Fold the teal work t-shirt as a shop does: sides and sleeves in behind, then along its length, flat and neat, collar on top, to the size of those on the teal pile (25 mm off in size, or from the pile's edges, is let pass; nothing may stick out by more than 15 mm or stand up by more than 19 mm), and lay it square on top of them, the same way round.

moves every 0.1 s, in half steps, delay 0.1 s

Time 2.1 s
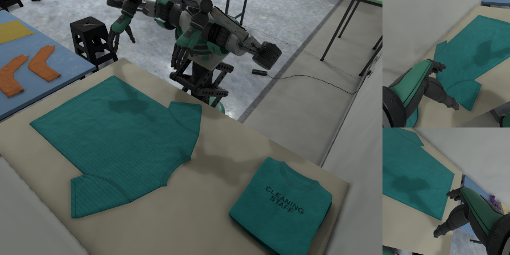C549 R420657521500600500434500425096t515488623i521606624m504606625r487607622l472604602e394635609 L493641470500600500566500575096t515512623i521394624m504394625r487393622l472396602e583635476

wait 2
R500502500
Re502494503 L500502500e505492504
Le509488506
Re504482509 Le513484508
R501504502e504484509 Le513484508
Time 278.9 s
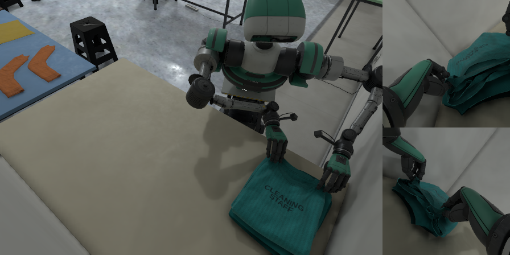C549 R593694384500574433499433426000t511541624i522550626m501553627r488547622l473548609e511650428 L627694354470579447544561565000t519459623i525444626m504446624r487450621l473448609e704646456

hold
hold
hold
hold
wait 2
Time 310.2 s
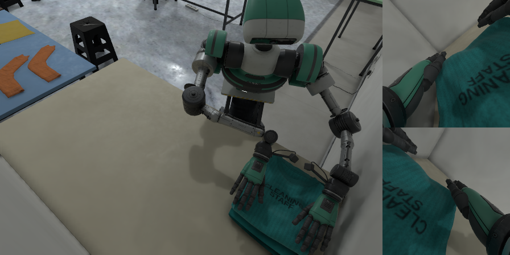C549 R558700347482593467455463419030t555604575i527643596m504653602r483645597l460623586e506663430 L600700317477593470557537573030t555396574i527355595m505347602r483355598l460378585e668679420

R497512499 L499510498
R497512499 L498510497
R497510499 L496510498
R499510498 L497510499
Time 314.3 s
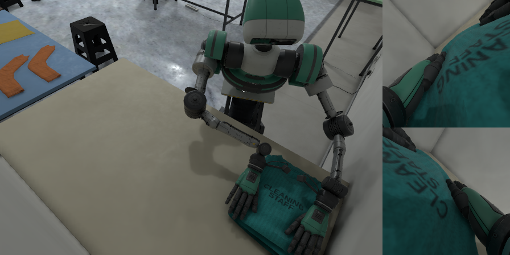C549 R557715345482592466455462419030t556604574i527643597m504653601r483645597l460623586e507669432 L599715315477593470557538573029t555396574i527357597m504347602r483355598l460378585e663684420

hold
Rt499500500 Li500499500m501500500
Lt500501500
hold
Lt499500500
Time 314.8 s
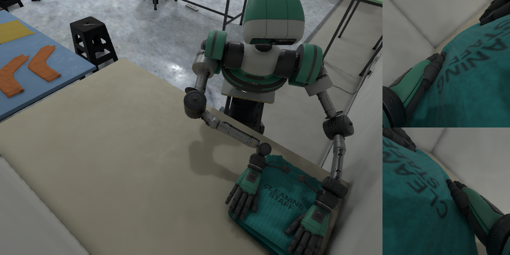C549 R557715345482592466455462419029t555604574i527643597m504653601r483645597l460623586e507669432 L599715315477593470557538573030t555396574i527356596m505347602r483355598l460378585e663684420

Lt498499501i500501501
Rt501500500 Lt497499501
Lt495498501
Lt497499500i500501501
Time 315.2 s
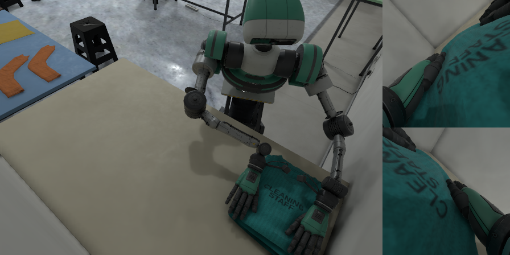C549 R557715345482592466455462419029t555604574i527643597m504653601r483645597l460623586e507669432 L599715315477593470557538573029t553396575i527356597m505347602r483355598l460378585e663684420

hold
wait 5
R500502500t500500501 L500502500
R500504500 L500504500
R500506500 L500506500i499500500
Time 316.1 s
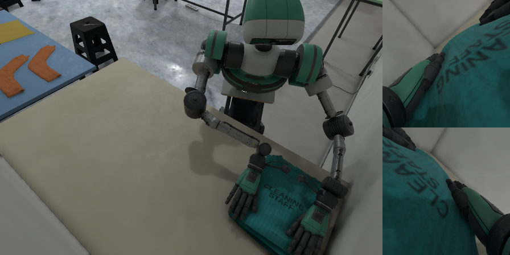C549 R557715345482592466455462419030t556604574i527643597m504653601r483645597l460623586e507669432 L599715315477593470557538573028t551395574i527357597m505347602r483355598l460378585e663684420

R500506500t497501500i500500499 L500508500
R500508500t496501500 L500510500
R500508500 L500510500
R499508498t502499501i500499501 L500510500i500501501m499500500
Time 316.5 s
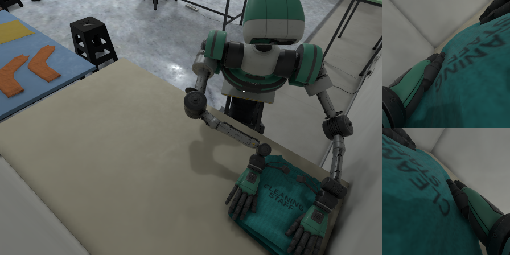C549 R557717345482592466455462419029t553605574i527644596m504653601r483645597l460623586e507670432 L599716315477593470557538573028t551395574i526356596m505346602r483355598l460378585e663685420

R499506498
R500506500t503499501m500500501 L500508500
Rt502499500i499499502
Rt502499500
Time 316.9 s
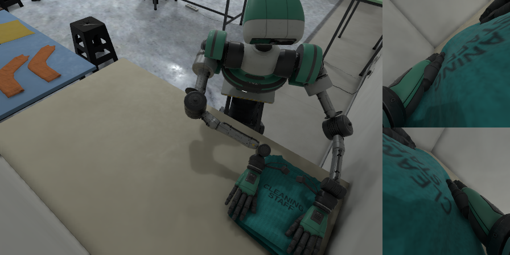C549 R557717345482592466455462419030t555604574i527644596m504654601r483645597l460623586e508670432 L599717315477592470557538573028t551395574i527356596m504346602r483355598l460378585e663685420

Lm500501501
Rt500499501i499499502
Rt501499501
Li500502502
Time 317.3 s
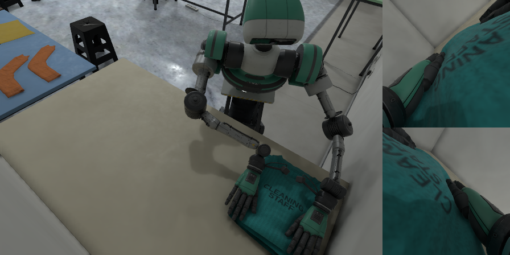C549 R557717345482592466455462419030t556604574i527644596m504654602r483645597l460623586e508670432 L599717315477592470557538573028t551395574i527356596m504347602r483355598l460378585e663685420

Ri500499501m501500499
Ri500498502
Ri500498501m500499500
Rm499500500
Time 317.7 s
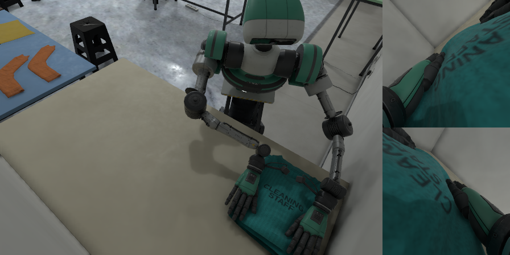C549 R557717345482592466455462419030t556604574i527643597m505653602r483645597l460623586e508670432 L599717315477592470557538573028t551395574i527357597m504347602r483355598l460378585e663685420

hold
Rt500500501
Li500500501
R502500499 L500504500
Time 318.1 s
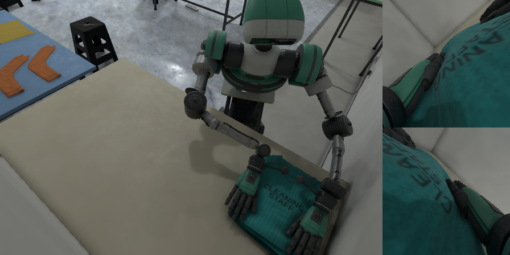C549 R557717345482592466455462419030t556604575i527643597m504653602r483645597l460623586e508670432 L599717315477592470557538573028t551395574i527357597m504347602r483355598l460378585e663685420

R502494499t501500500e501490497 L500498500m501500500
R500488500503500501500t499500500i500500501 L500490500i500502502
R500482500 L500484500503500498500
R501476502503500498500 L501478502
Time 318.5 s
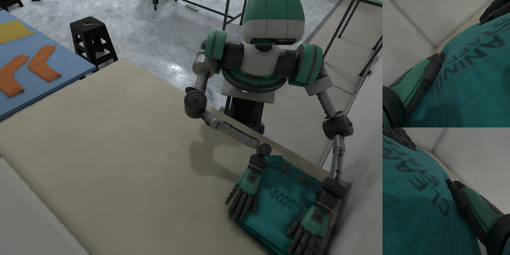C549 R557716345482593467455462419030t556604575i527643597m504653602r483645597l460623586e507669432 L599716315477593470557537573028t551395574i527357597m505347602r483355598l460378585e663685420

R501472502 L499472503502500499500t501500500m499500500
R501468502503500501500 L499468503502500499500t503501500
R502466503i500500499 L501466502502500499500t504501500i500499499
R506464506502500499500 L502464503502500499500
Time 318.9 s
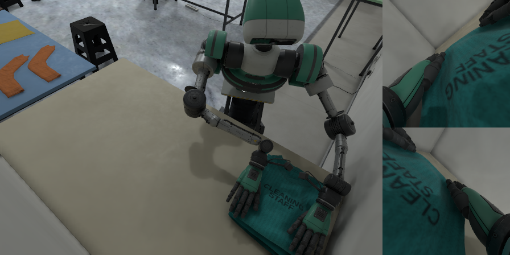C549 R557710346482593469455464418030t555604575i527643598m504653602r483645597l460623586e507667431 L599710315478593472557536574028t553395574i527358598m504347602r483355598l460378585e664683419

R508464509503500498500 L506462508502500499500
R512462511e499480496 L508462516502500499500
R513466516502500499500e499480496 L512468521
R517474518 L514476522502500499500
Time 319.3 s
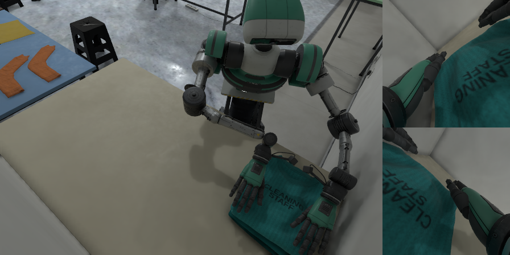C549 R559702348483594470455466418030t555604575i527643597m504653602r483645597l460623586e506664430 L600702318479594473557534574029t556396574i527357597m504347602r483355598l460378585e666680419

R519482521 L516484523e527488511
R518488524 L516488523
R518492524 L517490525
R518494524 L517492525
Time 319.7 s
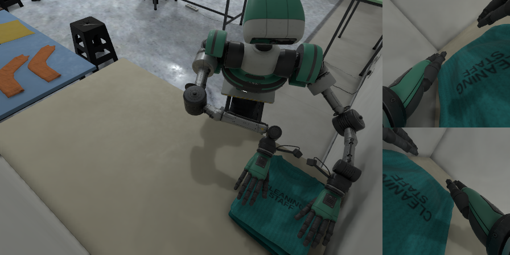C549 R563698353484594470455466417030t555604575i527643597m504653602r483645597l460623586e507662430 L604699323479594473558534575029t556396574i527357597m504347602r483355598l460378585e672678422

R518494524 L518496524
R517496522 L517498522
R516498520 L515498519
R514498517 L511498517
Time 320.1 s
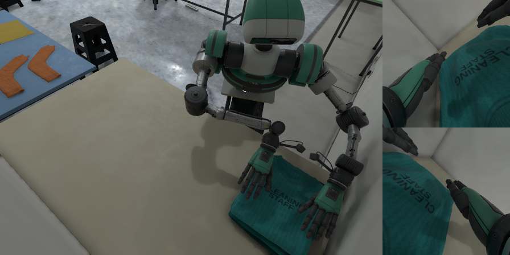C549 R567697357484594470455466417030t555604575i527643597m504653602r483645597l460623586e508662430 L607698328479594473558534575029t556396574i527357597m504347602r483355598l460378585e677677426

L507498510
R502500503
hold
L498500501
hold
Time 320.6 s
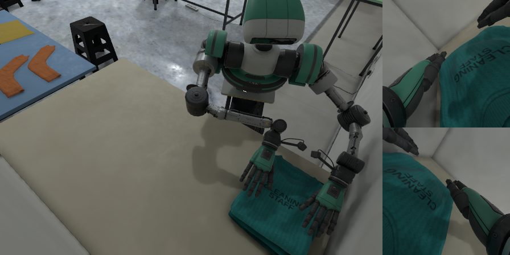C549 R568697359484594471455466417030t555604575i527643597m504653602r483645597l460623586e509663430 L608698329479594474558534575029t556396574i527357597m504347602r483355598l460378585e680677427

hold
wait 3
R500504500 L501504502
R501508502 L503508501
R501512502 L503510501498500501500
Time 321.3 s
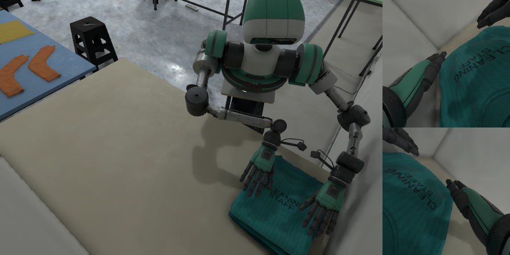C549 R568697359484594471455466417030t555604575i527643597m504653602r483645597l460623586e509663430 L608698329479594474558534575029t556396574i527357597m504347602r483355598l460378585e680677428

R502514503498500501500 L503512501
R501516504 L503516501498500501500
R501518504498500501500 L503518501
R499520503498500501500 L503518501498500501500
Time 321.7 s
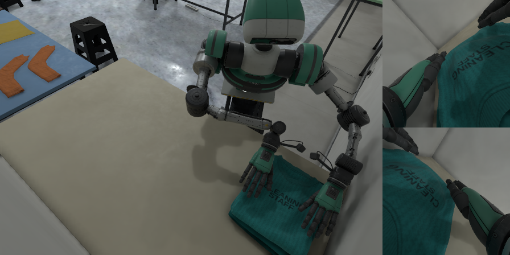C549 R568701360483594470455466418030t555604575i527643597m504653602r483645597l460623586e509664430 L609701329479594473557535574029t556396574i527357597m504347602r483355598l460378585e680678429

R501520502e500504500 L502520499498500501500
R501520502497500499500e500504500 L502522499498500501500
R501522502e498508501 L502522499498500501500
R498522501498500501500 L501522497
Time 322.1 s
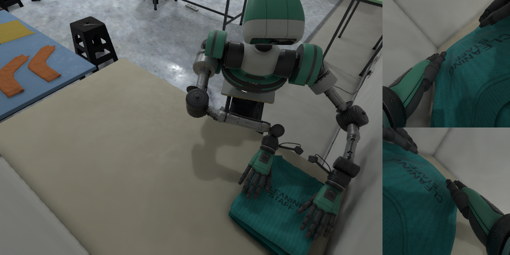C549 R568705360483594469455465418030t555604575i527643597m504653602r483645597l460623586e509666430 L609705329478593472557536574029t556396574i527357597m504347602r483355598l460378585e680680430

R498524501498500501500 L501524497498500501500
R498522501498500501500 L501520497
R500522500 L502520499
R500518500 L500518500
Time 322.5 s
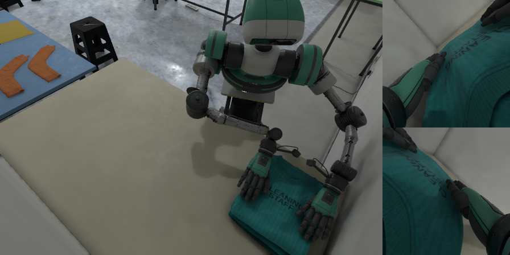C549 R568710360482593468455463419030t555604575i527643597m504653602r483645597l460623586e509668431 L610710328477593471557537573029t556396574i527357597m504347602r483355598l460378585e680681430

R501518502 L500518500
R501518502 L501516497
R500516500 L501514497
R500512500 L500512500
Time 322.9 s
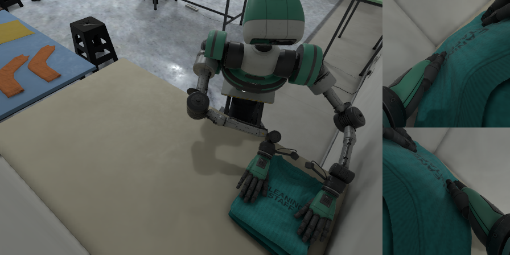C549 R568715360482593467455463419030t555604575i527643596m504653602r483645597l460623586e510670431 L610714328477593470557537573029t556396574i527357597m504347602r483355598l460378585e679683431

R500510500 L500510500t501500500
L502508499
R498504501i500500501r500500501 Lt501501500
Lt497499501
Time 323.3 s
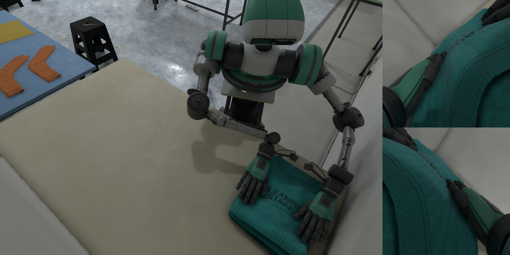C549 R568716360482593467455462419030t556604574i527643596m504654601r482645597l460623586e510671432 L610716328477593470557538573030t557396574i527356597m504346601r483355598l460378585e679683431

Rm501499501 L500502500t496499501m500501502
Lt493498501
Lt496499500
Ri500499501 Lt501501500m501501501
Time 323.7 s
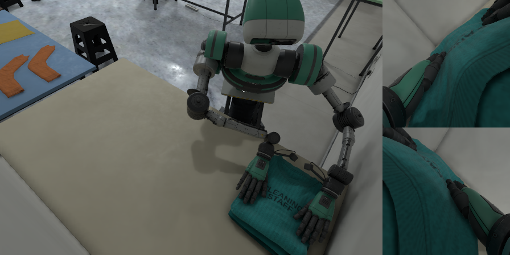C549 R568716360482593467455462419030t556604574i527644596m505654602r482645597l460623586e510671432 L610716328477592470557538573029t554395574i527356596m504345601r483355598l460378585e679683431

Lt504502500m501500500
Ri500499501 Lt504502500i499501501
Lt504502500m500499498
hold
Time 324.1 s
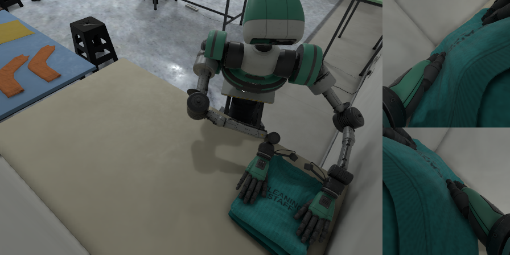C549 R568716360482593467455462419030t556604574i527644597m505653602r482645597l460623586e510671432 L610716328477592470557538573030t554396574i527356597m505346601r483355598l460378585e679683431

Rm500499501 Lt502500501m499500499
R500496500t500501500 L500496500t500500501m499500498
R500486500r500499501 L500490500t500500501m499500497
R500478500502498499500t499500500 L502486499m499499496
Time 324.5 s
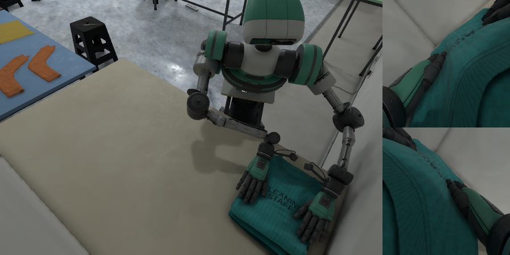C549 R568716360482593467455462419030t556604574i527643597m505653602r482645597l460623586e510671432 L610716328477592470557538573030t556397574i526357597m505347602r483355598l460378585e679683431

R501474502t499500500e495482496 L500482500502500499500i501500500m499498494
R499470503502498499500m500501500r500501499 L500478500502500499500m500499497
R498470501r500501499 L501474502t499499499m500502503
R498470501503498501500t501500500i500500499 L499476503502500499500
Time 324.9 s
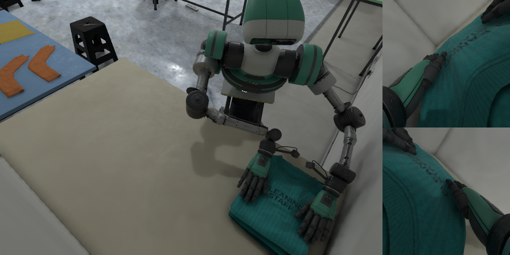C549 R568711361483593468456463418029t555604574i527643597m505653602r482644598l460623586e509668431 L610712328477593471557537573031t556397575i527357597m504345597r483355598l460378585e679682430

R498470501503496501500m500500499 L498474501m500502505
R493472497502492499500t501500500m500501498 L500474500502500499500m500502503
R490472492502488499500t499500500i500501500 L500474500m500500501
R486474486502484499500t500499500m500501498 L493474497502500499500
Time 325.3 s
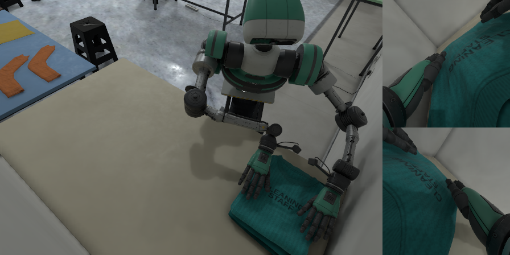C549 R568705360484594469459465416029t557604574i527643597m505652604r482645597l460623586e507666431 L610707328478593472557536574029t555396574i527357597m504347602r483355598l460378585e680680429

R485478481502482499500t500499500m500502497 L485472496502500499500
R483486478502482499500t500500501 L478476493503500498500
R486492476500484500500t500501500m500503497 L474480491
R491496475500486500500e483488504 L474486491
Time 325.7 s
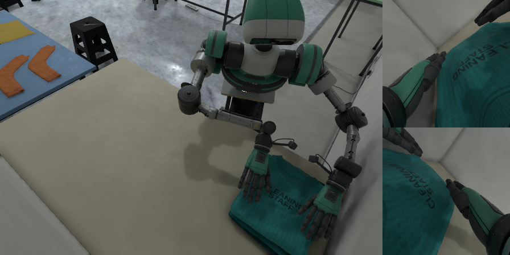C549 R565700356489594468470466411029t556603574i527644597m505651605r482645597l460623586e500663432 L607701327479594473557534574029t555396574i527357597m504347602r483355598l460378585e677679426

R491496475500488500500m500503496 L474492491
R491496472500490500500t501499500m500502497 L474496491
R493498471499490498500t501499500m500500499 L474498493
R494498470499490498500t499500500 L474498493
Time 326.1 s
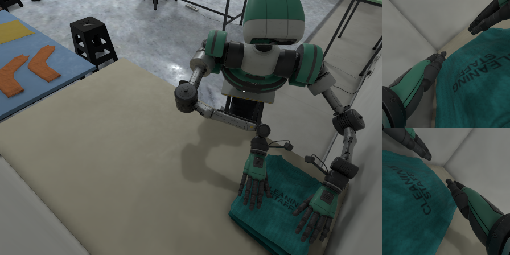C549 R563699351491594467479466408030t556604574i527644597m505654601r482645597l460623586e498661433 L602700325479594474557534575029t555396574i527357597m504347602r483355598l460378585e673679423

R495498472500490500500m500499501 L476496492
R498498472500492500500t499501500 L476498492
R499498474500494500500 L477498494
R499498477499494498500 L478498493
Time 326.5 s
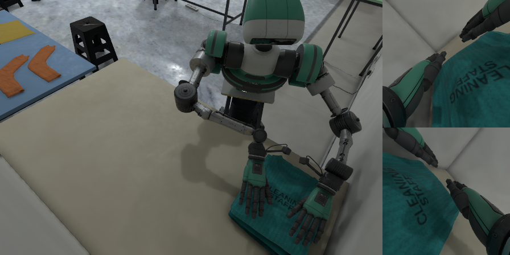C549 R562699344494594467485466407030t555604574i527644597m505653602r482645597l460623586e498661433 L596699323479594474557533575029t555396574i527357597m504347602r483355598l460378585e668680420

R500498478499494498500 L481498493
R499500481t501499500 L483500497
R501500483498498501500 L486500497
R501498490498498501500t500500501e503492498 L492498498
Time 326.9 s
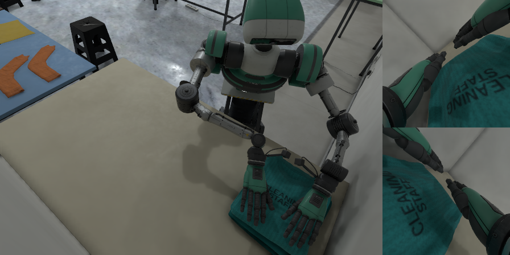C549 R562699339496594467488466407030t556604574i527644597m505653602r482645597l460623586e499661432 L592699322479594474558533575029t555396574i527357597m504347602r483355598l460378585e665680418

hold
R500498500
L500500500
hold
